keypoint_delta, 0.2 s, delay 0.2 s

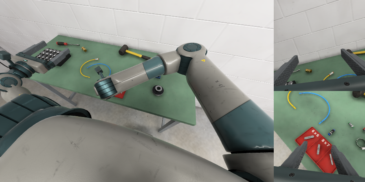R -172 496 331, -23 80 56, 93 0 38, 71. L -446 306 461, 26 7 96, 96 13 -27, 128. Camera 1424, 0 86 51, 100 0 0

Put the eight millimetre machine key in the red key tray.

R505451479484501493519501507 L500500500500500500500500500
